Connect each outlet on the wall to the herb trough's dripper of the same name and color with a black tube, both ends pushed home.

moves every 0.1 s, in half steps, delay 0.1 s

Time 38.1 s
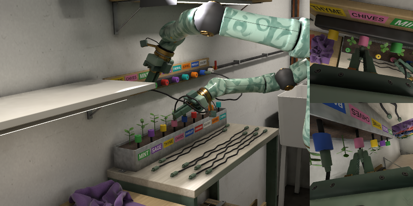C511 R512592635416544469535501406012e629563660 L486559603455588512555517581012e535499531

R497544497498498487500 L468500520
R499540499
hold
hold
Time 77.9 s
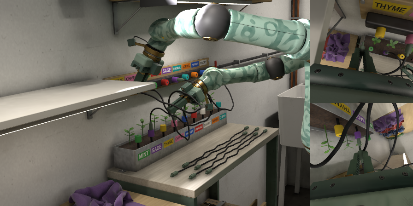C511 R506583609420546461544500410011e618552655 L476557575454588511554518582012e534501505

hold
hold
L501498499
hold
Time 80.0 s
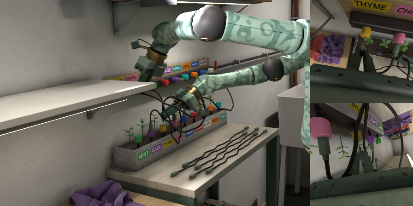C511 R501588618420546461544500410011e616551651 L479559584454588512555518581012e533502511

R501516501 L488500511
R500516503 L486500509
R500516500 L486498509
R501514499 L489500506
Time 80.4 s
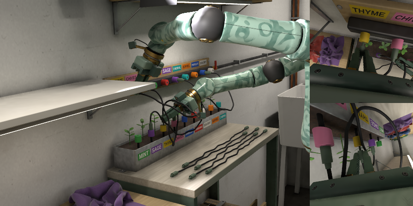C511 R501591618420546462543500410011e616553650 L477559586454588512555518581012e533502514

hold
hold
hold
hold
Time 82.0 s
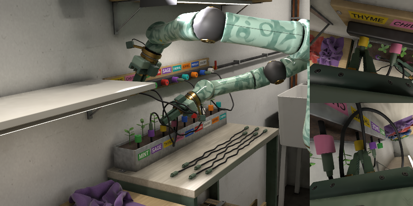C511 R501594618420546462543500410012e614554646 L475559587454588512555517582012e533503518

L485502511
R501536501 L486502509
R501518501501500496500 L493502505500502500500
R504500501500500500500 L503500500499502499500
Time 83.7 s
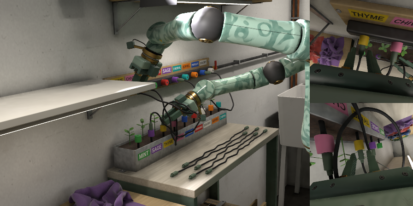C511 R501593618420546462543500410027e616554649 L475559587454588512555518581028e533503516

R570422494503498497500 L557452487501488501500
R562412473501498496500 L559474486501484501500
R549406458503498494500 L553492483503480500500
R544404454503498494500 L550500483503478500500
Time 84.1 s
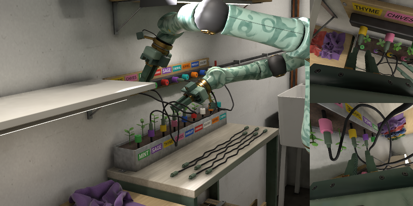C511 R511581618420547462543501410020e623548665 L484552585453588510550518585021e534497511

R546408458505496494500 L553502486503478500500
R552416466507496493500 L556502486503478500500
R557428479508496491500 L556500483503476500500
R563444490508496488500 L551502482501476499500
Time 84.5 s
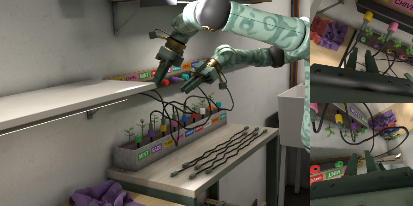C511 R522560609423552463545503411020e624538670 L496552581451587504534515593021e535494509

R570456503511496485500 L551504479500478500500
R576468515512494484500 L551502479501478501500
R584480527513494482500e539446540 L550502478503478500500
R588492537515494484500e549450541 L550502478503478500500
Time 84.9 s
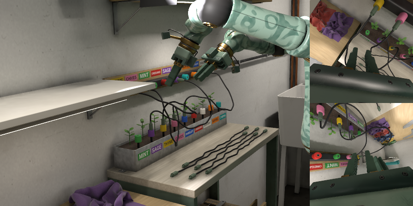C511 R533552609428560464547505412020e628528677 L505552578451587498521514597021e536492508

R593502546516494482500e559458542 L548502476503478500500
R598510556517492478500e564466542 L548504473501478501500
R601518561517492478500e570470539 L548508473501478499500
R600524563517492478500e571478535 L546512476501478499500
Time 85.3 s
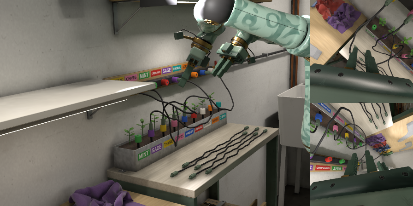C511 R552550617437571469552508415020e640519685 L515553573451587492505511599021e537491507

R597530563519492476500e572478530 L543518479503478500500
R595538564519492476500 L543528479501478501500
R591542566519494476500 L539532481503476500500
R588550566519494476500 L537540482503476500500
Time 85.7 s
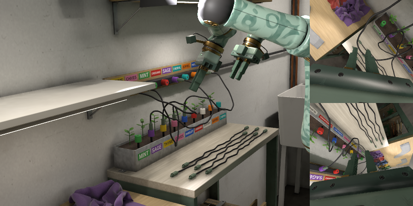C511 R571556630451584475558510419020e655515692 L525556568453587486489510599021e536492508

R584554565519492476500 L535548485503478500500
R583560564519492476500 L535554488503478500500e487538523
R578564563519492476500 L533560490503478500500
R576568565520492478500 L529566491503478500500
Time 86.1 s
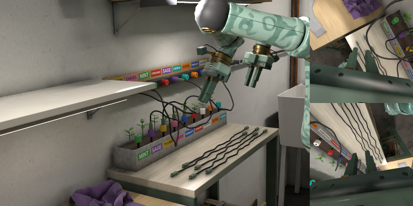C511 R591568645467593486564511424020e668515695 L533566565455587479471507595021e534497511

R571574564520492478500 L528574493503478500500
R567576563517494478500 L525578496503478500500
R560576562517494478500 L520578499503478500500
R553574561519494479500 L516576503503478500500
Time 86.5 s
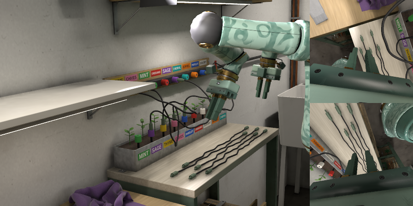C511 R606583658482598497570510429020e678518696 L539581563459587474456506589021e532507517

R541570562520492478500 L507572507503478500500
R531564561520492478500 L501568511503478500500
R519560560519494479500 L491564516504478501500
R506556559519494479500 L481560521504478501500e502552513
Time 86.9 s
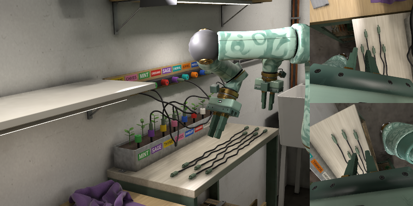C511 R615598671498599510575508434020e678521696 L541597565463588469442504581021e531519523

R489548557519494479500e439504496 L467552527504478501500
R472542555519492479500 L456546533503480500500
R452534556520492481500 L444540541503480500500
R440530554519492479500 L435534549504478501500
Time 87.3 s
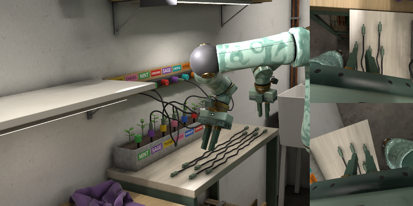C511 R613609683512597523579505439020e667522695 L535608570468588465429502571021e532528528

R433528553519494479500 L429530549504478501500
R435524549519494482500 L433528547504480501500
R459514530512496489500 L458518529504488501500
L484504512
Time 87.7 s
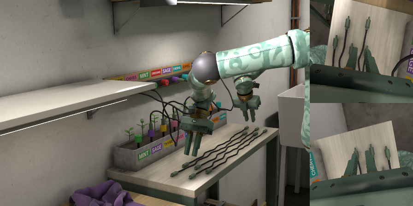C511 R600616694525590536582500443020e646526688 L521616580474589462419501559021e535534536

hold
hold
R499500499
hold
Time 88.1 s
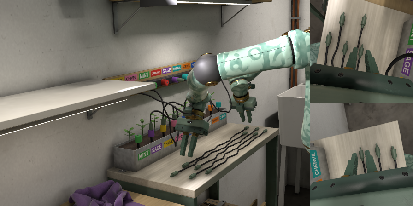C511 R599616696526589538583500444020e644527687 L519616581474589462418500557021e535535537

R499502499 L499506501
R500508500 L499520504
R500516500500502500500 L499532504
R497518500 L499532504
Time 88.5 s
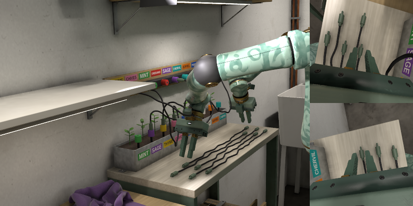C511 R598617696526589538583500444020e643527687 L518618582474589463418500557021e536536538

R497516500 L497522503
R499514499 L493510505
R501514499 L492502506
R501514499 L495500506
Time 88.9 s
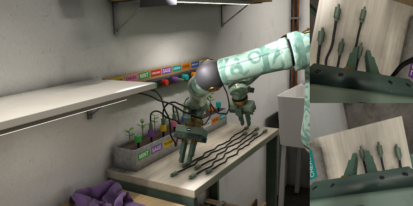C511 R598621696526589537582500443020e642530686 L517623582474589462418500557021e537540540

R500516500 L497504503
R500518500 L499510501
R501514499 L500512500
R501506499
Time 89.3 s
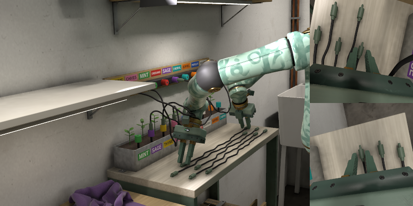C511 R598625696526589537582500443020e641532685 L516624583474589463418500557021e538540541

hold
hold
R500502500500500500480 L501502499501500499479
hold
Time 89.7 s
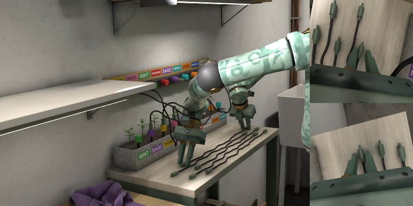C511 R598625696526589538582500443020e641533685 L516625583474589463418500557021e538541541

L499502499500500500500
hold
hold
hold
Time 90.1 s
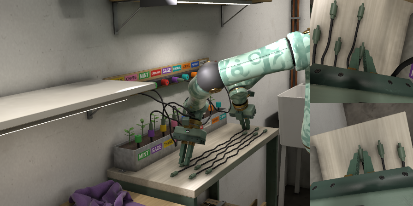C511 R598625696526589537582500443012e641533685 L516625583474589463418500557012e538541541

R499458499493502507500 L499456499500506500500
R501416493488504513500 L503412497497512500500e479444476
R514404478484508518500 L521400486497518500500
R532422462483508519500 L544418472497520500500
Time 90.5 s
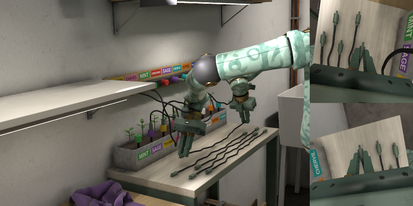C511 R597617695522591534581502442011e646527688 L516617583472589464421500561012e536535539

R545442447480508522500 L563440460496522499500
R555458436479508524500 L576454455496524499500
R557464430477510525500 L581458455496526499500
R553460426476510527500 L583456456496526499500
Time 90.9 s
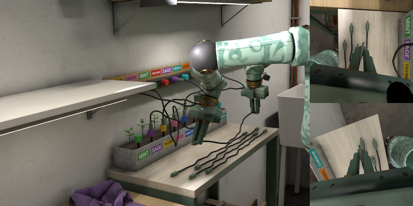C511 R605604686509597521578506437011e664520694 L528604577467588467431501573012e532525531

R536452430474508525500 L572448465494524500500
R521442435476508524500 L557436479494526500500
R501430442477510525500 L542422495496526499500
R489422447476510527500 L531412504496526499500e504444501
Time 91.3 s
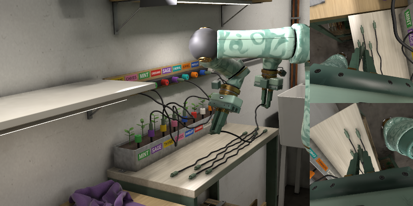C511 R613593671489599503571510430011e683520695 L544591570460588472448504585012e532516528

R475412450476508527500 L521402513496526499500
R464406454477508525500 L511398524496526499500
R451404459477508525500 L500398535494526500500
R441408463476508527500 L492406541494526500500
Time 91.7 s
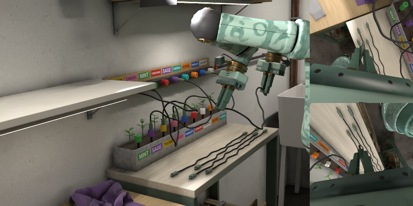C511 R609577662473596491565511425011e690517695 L547573573457587478463506593012e533503528

R433416467476508527500 L483420549496526499500
R426422468477508528500 L473432557497528500500
R416434470477508528500 L462450563497526500500
R408442474477510528500e456498504 L453464573497526500500
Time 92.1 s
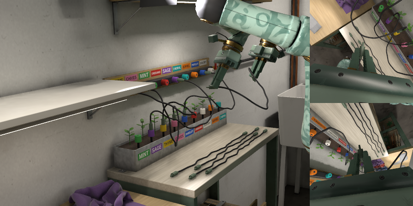C511 R593557654453585476558510419011e687515695 L543555585453587484484509598012e537490530

R400452480479510527500e446502503 L443480581499526499500
R397462485479508527500e439510499 L436490583499526499500
R402480489480508525500 L437500578497528500500
R411496495483506522500 L443504572499528501500
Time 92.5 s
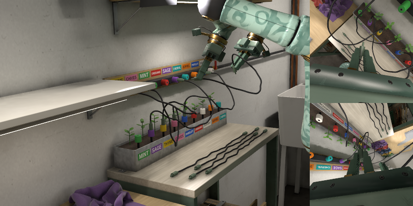C511 R575548650439572468552507415011e676516696 L533551599452587490500512599012e540488537

R421516501485506519500 L451506563499528501500
R427530507488506516500 L453506555500526500500e498524523
R437548510489506515500 L460510545499526499500e497526519
R447560514492504512500 L465512539497526500500e496524510
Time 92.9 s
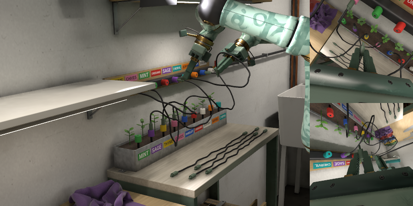C511 R558550650428559464548504412011e666522695 L522552613451587497519514597012e540492544

R454574518493502510500 L471512533499528501500
R460582523495502509500 L475510528499526501500
R463590523493504507500 L477512522497526500500
R464590524495504506500 L478512521497526500500
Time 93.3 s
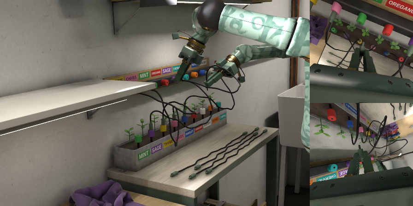C511 R546566654423551462545501411011e660533692 L514555621451587506539516591012e540496546

R464590524496502507500 L478512521499526499500
R469586523497502506500 L481512518499524499500
R481560515 L486506512499516499500
hold
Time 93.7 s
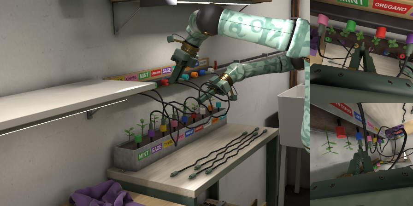C511 R540582659420546461544500410011e655546687 L510557624454588512553517583012e539499546

hold
R501500499500500500500
L501500499
R500500500
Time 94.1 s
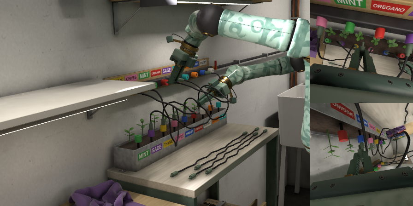C511 R539585659420546462543500410011e654548686 L510557625454588513556517581012e539500546

hold
hold
hold
R500498500 L503500500
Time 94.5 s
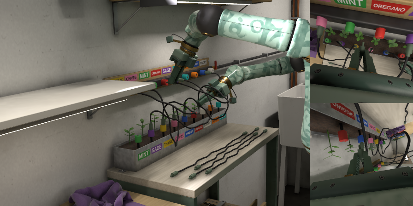C511 R539585660420546461543500410011e654548686 L510557625454588513556517581012e539500546

hold
hold
R501498499 L501498499
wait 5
R490502518 L509504519
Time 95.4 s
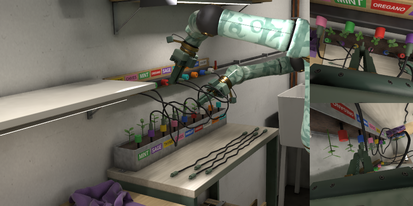C511 R539585660420546461543500410011e655548686 L510557625454588513556517581012e539500546

R481506536 L518508537
R479510541 L519508544
R483510533 L513506536
R490512518 L503502524
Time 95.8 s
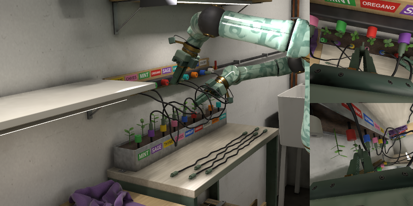C511 R536586665420546461544500410011e652549684 L512559631454588512555517581012e541501552

R496514504 L494500513
hold
hold
hold
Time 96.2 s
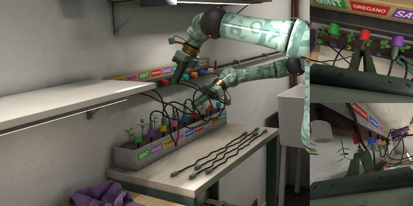C511 R535589668420546461543500410011e650551683 L512559635454588513556517581012e543502556

hold
hold
hold
R500500500 L499498499
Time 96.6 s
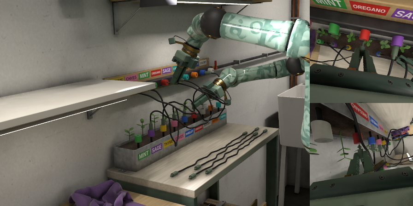C511 R535589668420546461543500410011e650551683 L512559635454588513556517581012e543502556

R500502500 L496498499
R500508500 L493498502
R500512500 L492498506
R501514499 L489498509
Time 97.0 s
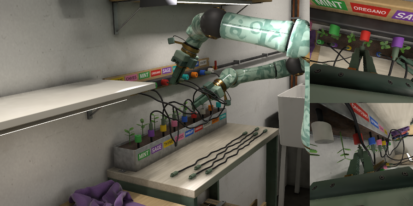C511 R534590668420546461543500410011e650551683 L511559635454588513556517581012e543502556

R500514500 L489500509
R500516500 L489500506
R500514500
hold
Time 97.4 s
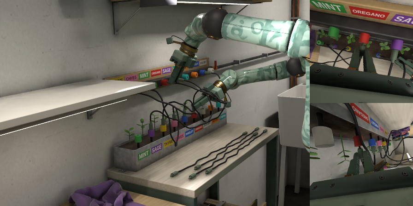C511 R535591668419545462543501410011e650553682 L510559636455588512555517581012e544503558

L490500505
R500514500 L490500505
R500524500500500494500 L483500509502500504500
R501534499501500493500 L478500515503500506500
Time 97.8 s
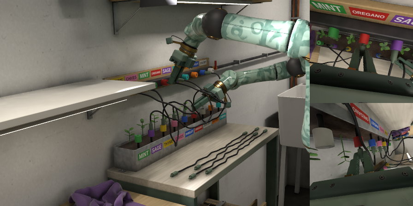C511 R535591668419545462543501410011e650553682 L510559636455588512555517581012e544503558

R500540500501500490500 L474500517505502507500
R499544499 L471500520
R499548499501498487500 L470502519505502507500
R499550499 L468502520
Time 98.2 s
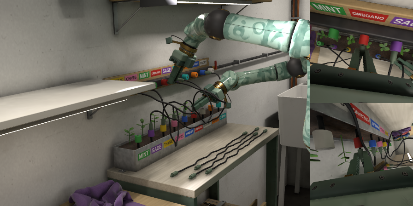C511 R535592668419545463542501409011e649554681 L509559636454588512555517582012e545504560

hold
R500544500
hold
hold
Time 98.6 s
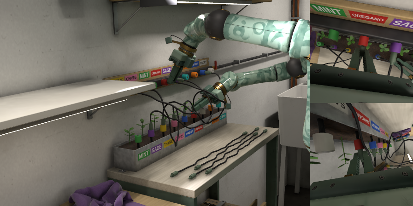C511 R534593668419545462543501410012e648554681 L509559637454588512555517582012e545504560

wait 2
R500534500
R501528501500498492500 L475504515505502507500
L475504515
R503524500 L479504514
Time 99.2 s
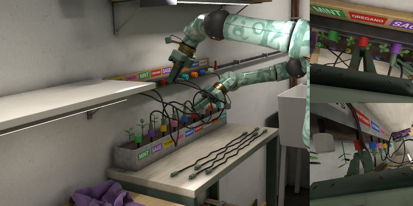C511 R534593668419546462543501410011e648554681 L508559637453587513555518582012e545504560

R503510500498500496500 L492502503501502501500
R504496498499500499500 L505502494499500499500
R504494498 L508500494498500496500
hold
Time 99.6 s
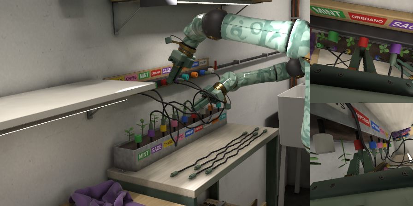C511 R534593668419545462543500410011e650554682 L508559637453587513555518581012e544503559

hold
R504494501500500503516 L508502494499500499516
hold
R504496498 L506498497
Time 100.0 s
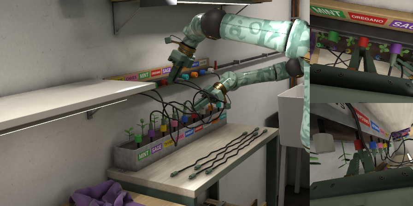C511 R534593668420546462543500410013e650553682 L508559637454588513556517581013e544503558

hold
hold
hold
hold
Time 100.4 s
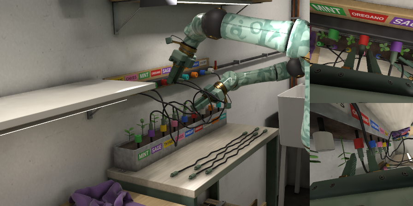C511 R535592668419545462543500410027e650553682 L509559636454588512556518581028e544502558

R531474504501498499494 L521472486501496501494
R560444505503498497493 L537450471501490501493
R569420492504500496500 L544452454501484501500
R558412472503498494500 L544474445503478500500e488476462
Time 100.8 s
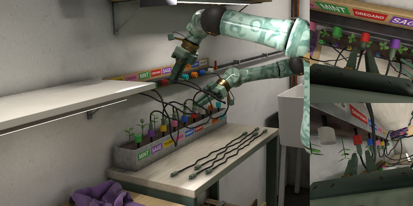C511 R540587669420546462544501410020e656550686 L512554634453588512553517583021e544498556

R547406459504498493500 L535490437503474500500e487482458
R544406454505498491500 L531496436503472500500
R547408454507496493500 L533498433503472500500
R551412455508496491500e526432516 L537498429503470500500
